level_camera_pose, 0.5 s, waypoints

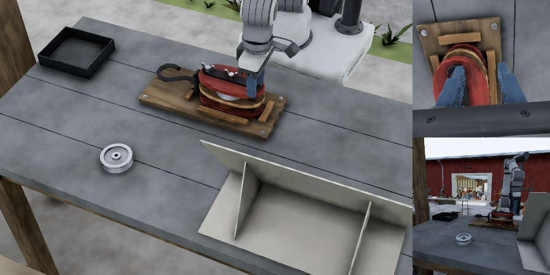R 84 971 1064, -1 100 0, -43 0 -90, 40. Base. Camera 1932, -3 73 68, 100 4 0
R521743516499600500457500410040 B500500500

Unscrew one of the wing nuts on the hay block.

R525743519500600500457500410040
